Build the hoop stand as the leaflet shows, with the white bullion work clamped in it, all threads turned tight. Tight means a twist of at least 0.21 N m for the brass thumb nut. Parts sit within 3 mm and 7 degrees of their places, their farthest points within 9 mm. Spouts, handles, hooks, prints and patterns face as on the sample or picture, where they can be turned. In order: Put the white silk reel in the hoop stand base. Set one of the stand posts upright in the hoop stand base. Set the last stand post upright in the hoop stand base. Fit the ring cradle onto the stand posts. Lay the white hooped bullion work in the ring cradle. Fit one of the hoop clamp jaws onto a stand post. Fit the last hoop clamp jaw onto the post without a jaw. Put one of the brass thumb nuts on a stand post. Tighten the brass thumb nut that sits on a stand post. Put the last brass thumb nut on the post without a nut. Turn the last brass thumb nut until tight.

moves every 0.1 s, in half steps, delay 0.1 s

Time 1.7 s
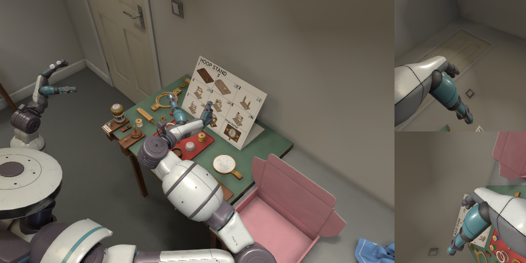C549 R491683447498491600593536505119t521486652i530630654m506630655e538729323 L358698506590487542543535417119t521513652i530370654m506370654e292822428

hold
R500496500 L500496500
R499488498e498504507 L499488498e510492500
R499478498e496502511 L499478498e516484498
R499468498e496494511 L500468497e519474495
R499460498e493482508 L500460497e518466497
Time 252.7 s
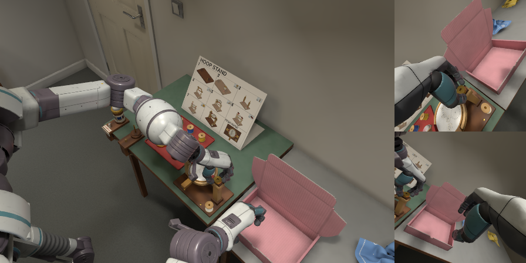C549 R531708341531594515570467564056t521520653i530596655m506596654e445676213 L515742406501600501404501474024t522465653i533420654m509421654e418704487

L500500503498598501500m500506498e459468551
L501498502496594501500i499506498m499507497
L501498502496586501500e485456529
L501498502496580501500
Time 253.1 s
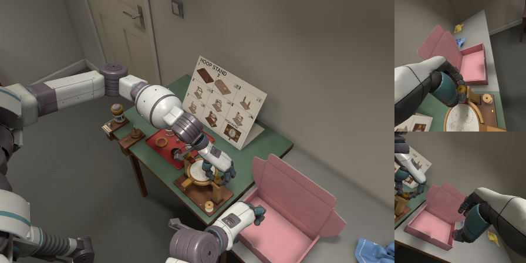C549 R531708341531594515570467564056t521520653i530596655m506596654e445676213 L515742406501600500408500538021t523463653i533421654m509422654e410697497

L502498503497578500500t499488497m500506498
L500500500496578501500
L503498500497580502500
L503498500498584501500
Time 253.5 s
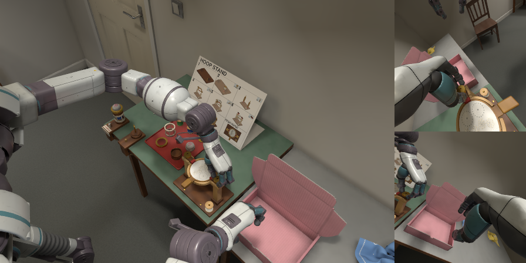C549 R531708341531594515570467564056t521520653i530596655m506596654e445676213 L515742406500600499446501584020t522463653i533421654m509422654e413693496

L502498499498586501500
L500498497498592501500e562498440
L500498497500598503500
L503498498500602503500
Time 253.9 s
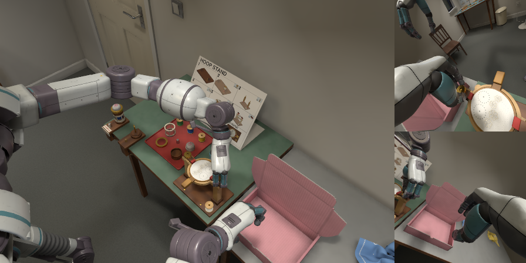C549 R531708341531594515570467564056t521520653i530596655m506596654e445676213 L515742407500600499497501600020t522463653i533421654m509422654e420694489

L502500496500604503500e582466410
L500498497501604502500
L502496499502598503500e571458408
L500498497502582503500e556462425
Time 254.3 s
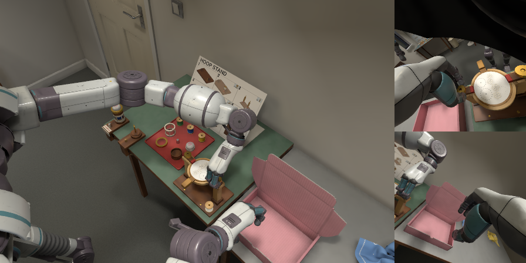C549 R531708341531594515570467564056t521520653i530596655m506596654e445676213 L516742406500600499562501578020t522463653i533421654m509422654e435689473

L500496497502560503500e540450447
L499498498501532502500
L498496501
Lt499493498i500503500m500505499
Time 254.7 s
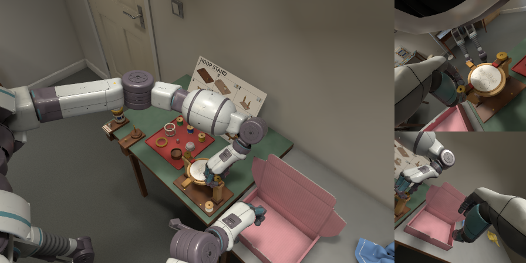C549 R531708341531594515570467564056t521520653i530596655m506596654e445676213 L516742406498600500585501552020t522463653i533421654m509422654e443681462

hold
hold
L502500499502502499500t499497499i500502499m500502499
Lt500499500i500500499m500500499
